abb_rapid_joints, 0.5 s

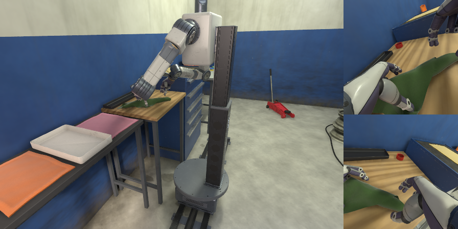R joints 5 23 -62 124 -26 -104 109, 355 -79 918, 21 20 -96, 68 -73 0, 64, tips 15 7 125, 23 87 125, 6 87 126, -10 40 66, -22 39 59. L joints 27 37 -62 94 65 -30 -8, 458 35 864, -8 -34 -94, -67 72 -21, 90, tips 17 6 125, 24 -99 126, 7 -99 126, -9 -40 66, -21 -39 59. Torso joints 849. Base. Camera -284 1140 1343, 39 -83 -41, -91 -41 -3
T_ROB_R: MoveAbsJ [5.3,22.6,-62.1,124.4,-25.8,-104.4,109.5], vmax, fine, tool0;
T_ROB_R: g_MoveTo 64.4;
T_ROB_R: Set_thumb [14.8,7.4,124.7];
T_ROB_R: Set_index [23.5,86.9,125.1];
T_ROB_R: Set_middle [6.1,86.7,125.6];
T_ROB_R: Set_ring [-9.8,40.1,65.8];
T_ROB_R: Set_little [-21.6,39.4,59.3];
T_ROB_L: MoveAbsJ [26.8,36.8,-61.8,94.3,64.7,-29.8,-8.1], vmax, fine, tool0;
T_ROB_L: g_MoveTo 89.9;
T_ROB_L: Set_thumb [16.7,5.8,125.0];
T_ROB_L: Set_index [24.0,-99.0,125.7];
T_ROB_L: Set_middle [6.6,-99.2,125.5];
T_ROB_L: Set_ring [-9.5,-39.9,66.3];
T_ROB_L: Set_little [-21.0,-39.3,59.3];
Set_torso [848.7];
Set_base [0.0,0.0,0.0];

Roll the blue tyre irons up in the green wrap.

T_ROB_R: MoveAbsJ [5.5,22.5,-62.1,124.2,-25.8,-104.4,109.4], vmax, fine, tool0;
T_ROB_R: g_MoveTo 64.9;
T_ROB_R: Set_thumb [14.8,7.5,124.7];
T_ROB_R: Set_middle [5.9,86.7,125.1];
T_ROB_R: Set_ring [-9.9,40.6,65.7];
T_ROB_R: Set_little [-21.4,39.3,58.7];
T_ROB_L: MoveAbsJ [26.9,37.0,-62.0,94.1,65.7,-29.4,-9.2], vmax, fine, tool0;
T_ROB_L: g_MoveTo 88.0;
T_ROB_L: Set_thumb [11.8,3.3,123.0];
T_ROB_L: Set_index [24.0,-96.6,125.6];
T_ROB_L: Set_middle [6.6,-96.8,125.5];
T_ROB_L: Set_ring [-9.6,-39.9,66.4];
T_ROB_L: Set_little [-20.7,-39.3,59.3];
Set_base [0.1,0.0,0.0];
